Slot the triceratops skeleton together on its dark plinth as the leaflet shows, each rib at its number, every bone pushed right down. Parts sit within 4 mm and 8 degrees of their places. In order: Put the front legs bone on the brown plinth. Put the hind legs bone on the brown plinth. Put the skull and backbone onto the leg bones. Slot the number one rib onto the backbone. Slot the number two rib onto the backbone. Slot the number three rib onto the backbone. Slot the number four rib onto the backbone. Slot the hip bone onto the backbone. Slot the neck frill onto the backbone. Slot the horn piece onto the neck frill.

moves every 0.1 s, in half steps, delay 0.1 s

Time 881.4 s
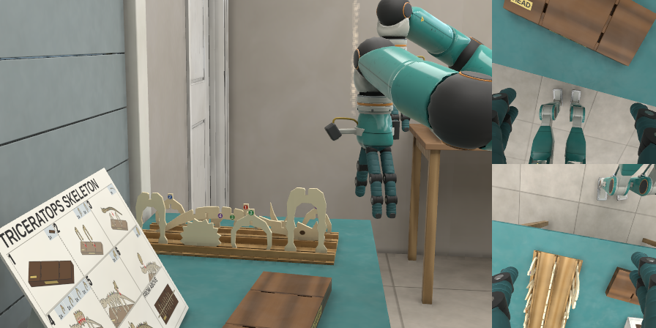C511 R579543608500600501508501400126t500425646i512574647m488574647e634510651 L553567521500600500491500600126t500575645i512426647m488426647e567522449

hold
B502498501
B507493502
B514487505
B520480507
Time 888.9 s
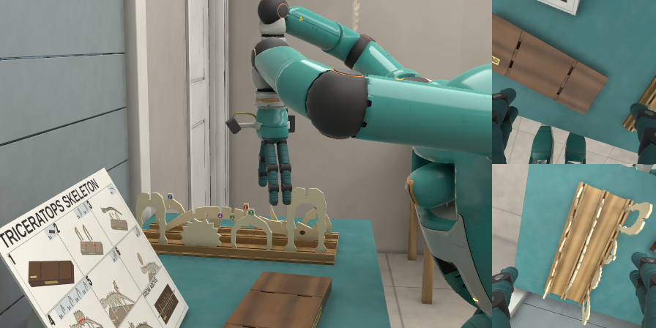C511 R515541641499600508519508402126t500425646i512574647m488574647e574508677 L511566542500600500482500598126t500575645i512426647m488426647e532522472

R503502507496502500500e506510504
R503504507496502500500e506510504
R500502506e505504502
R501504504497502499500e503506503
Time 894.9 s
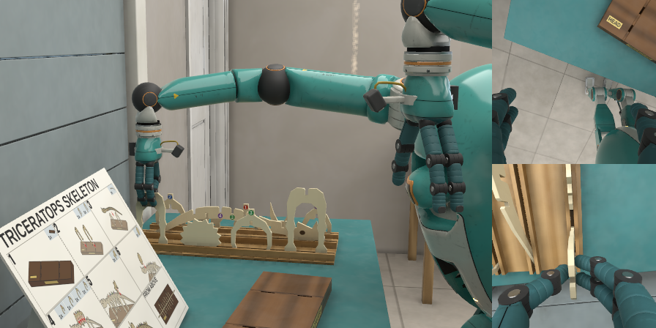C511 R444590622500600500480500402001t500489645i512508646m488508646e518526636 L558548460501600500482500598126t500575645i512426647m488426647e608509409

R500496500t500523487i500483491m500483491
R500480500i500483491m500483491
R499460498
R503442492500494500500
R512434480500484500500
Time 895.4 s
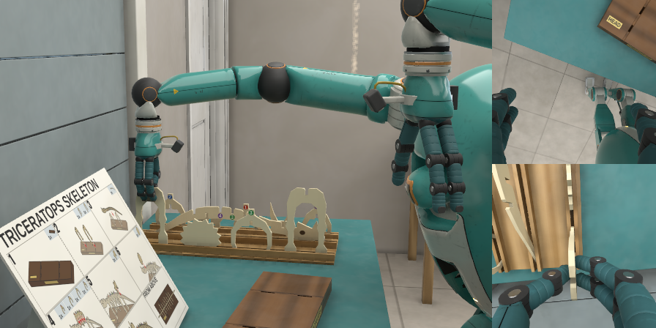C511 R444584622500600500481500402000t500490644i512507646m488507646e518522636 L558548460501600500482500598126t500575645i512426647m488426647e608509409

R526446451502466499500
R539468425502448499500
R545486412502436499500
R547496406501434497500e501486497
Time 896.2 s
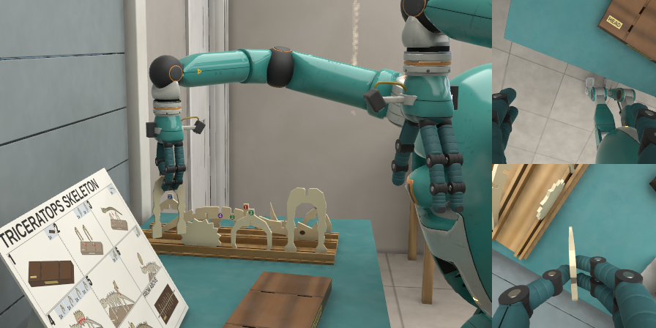C511 R461575589499600502559502419000t500490644i512507646m488507646e519515635 L558548460501600500482500598126t500575645i512426647m488426647e608509409

R547500406501434497500e486496465
R547500406499434498500e485496461
R548500408499434498500
R548502408501434497500
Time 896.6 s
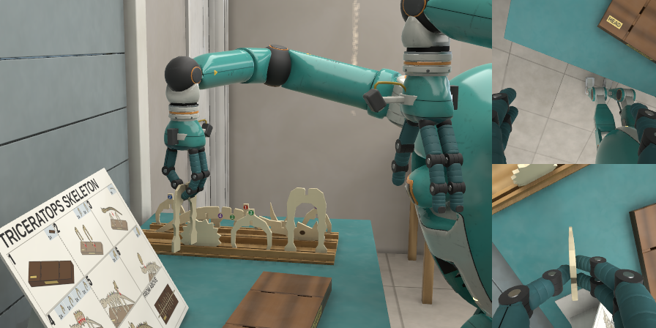C511 R472575569499600502591502458000t500490644i512507646m488507646e516515626 L558548460501600500482500598126t500575645i512426647m488426647e608509409

R548500408501434497500
R548500408500434496500
R548500408499434496500
R547500406499434498500
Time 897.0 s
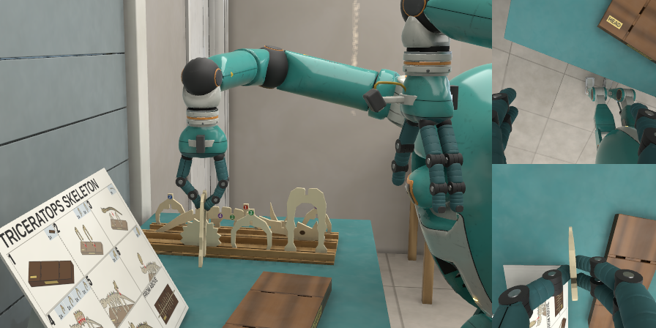C511 R482575549501600504600499507000t500490644i512507646m488507646e512516613 L558548460501600500482500598126t500575645i512426647m488426647e608509409

R547500406499434498500
R548500408499434498500
R548502408501434497500e502498418
R546502409501434497500
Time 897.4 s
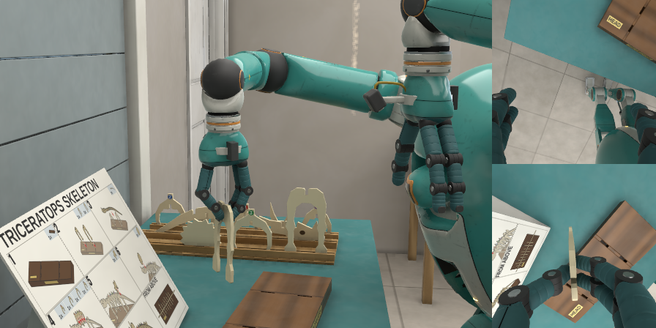C511 R493575528500600504583498555000t500490644i512507646m488507646e511516596 L558548460501600500482500598126t500575645i512426647m488426647e608509409

R548500408499434496500
R546502409499434496500
R542510415499438498500
R538520427499446498500
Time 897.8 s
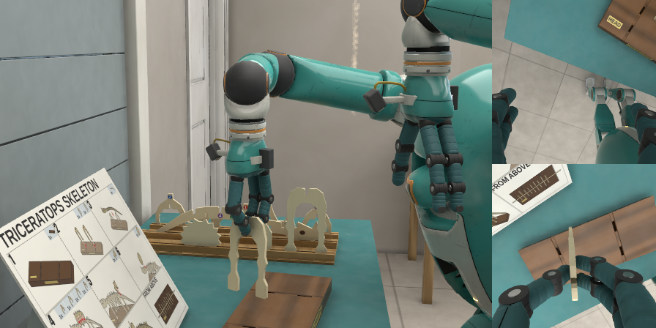C511 R503576508501600505546495589000t500490644i512507646m488507646e515518577 L558548460501600500482500598126t500575645i512426647m488426647e608509409

R524532456499468498500
R509538484
R501526497498498501500
hold
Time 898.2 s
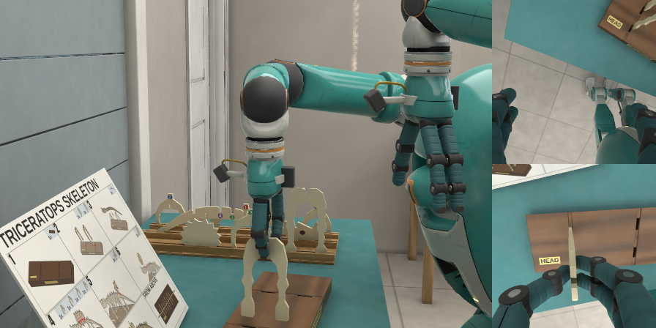C511 R507582500501600505528495596000t500490644i512507646m488507646e516522571 L558548460501600500482500598126t500575645i512426647m488426647e608509409

hold
hold
R501506504
R502512506
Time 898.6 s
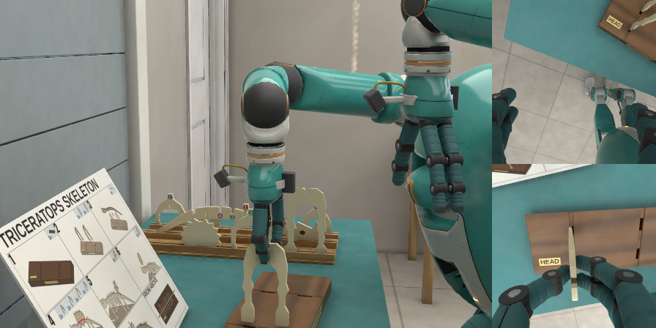C511 R507583500501600505527495596000t500490644i512507646m488507646e516522572 L558548460501600500482500598126t500575645i512426647m488426647e608509409

R500514504
R499512503
R501514502
R500516500
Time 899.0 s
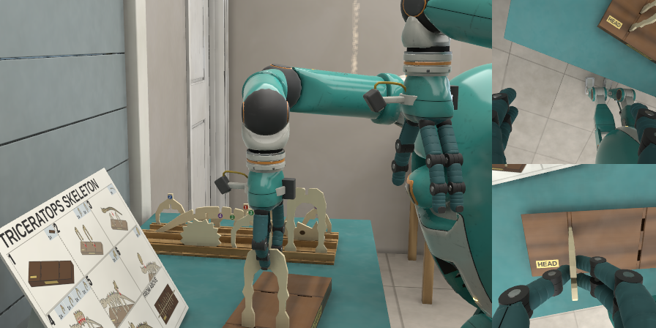C511 R507586501501600505527495596000t500490644i512507646m488507646e515524572 L558548460501600500482500598126t500575645i512426647m488426647e608509409

R500520500
R500522500
hold
R500504500
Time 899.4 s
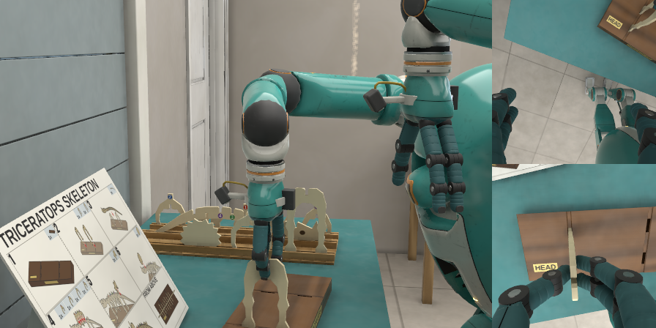C511 R507590501501600505527495596000t500490644i512507646m488507646e515526572 L558548460501600500482500598126t500575645i512426647m488426647e608509409

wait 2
R500502500t500511495i500491496m500491496
Rt500499500i500499500m500499500
Rt500498500i500501500m500501500
Rt500497500i500503500m500503500
Rt500497500i500504500m500504500
Rt500493500i500510500m500510500
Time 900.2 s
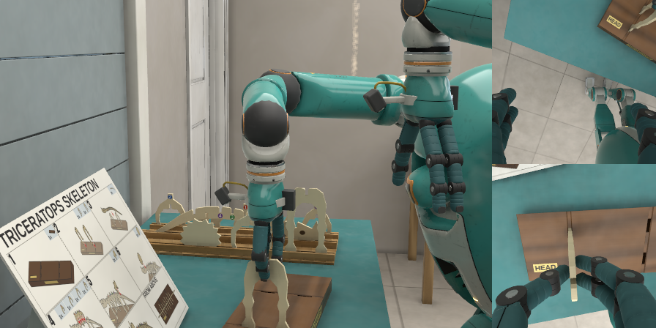C511 R507590501501600505527495596005t500487645i512509646m488510646e515526572 L558548460501600500482500598126t500575645i512426647m488426647e608509409

Rt500493500
hold
Rt500498500
hold
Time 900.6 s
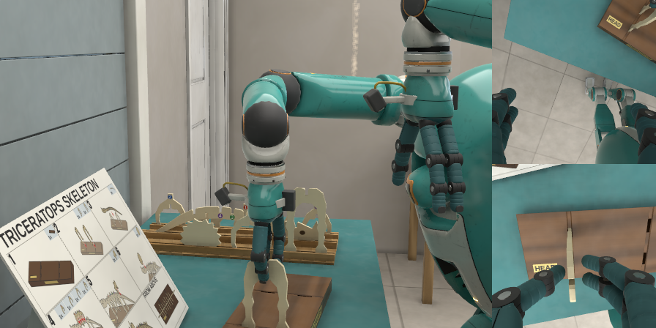C511 R507590501501600505527495596021t500480645i512518646m488518646e515526572 L558548460501600500482500598126t500575645i512426647m488426647e608509409

Rt500500501
hold
hold
R500498500
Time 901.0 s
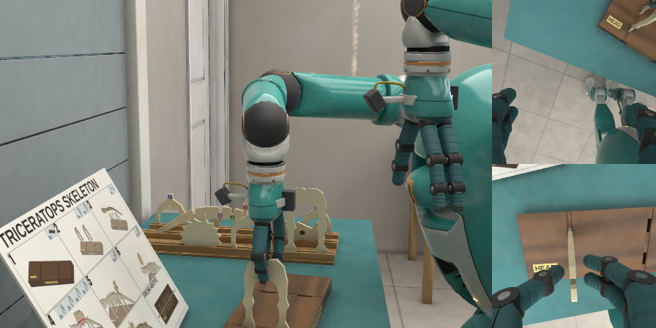C511 R507590501501600505527495596022t500480645i512519646m488519646e515526572 L558548460501600500482500598126t500575645i512426647m488426647e608509409

R500486500
R500468500
R501452504
R503442514
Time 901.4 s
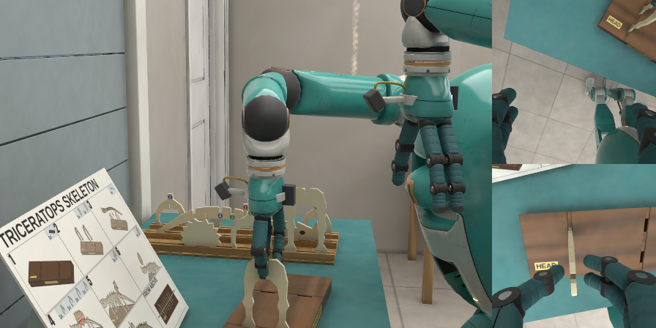C511 R508585501501600504527496596022t500480646i512519646m488519646e515523573 L558548460501600500482500598126t500575645i512426647m488426647e608509409

R508448538499500498500
R518468573498498494500
R523484596497498493500
R525488604499498492500
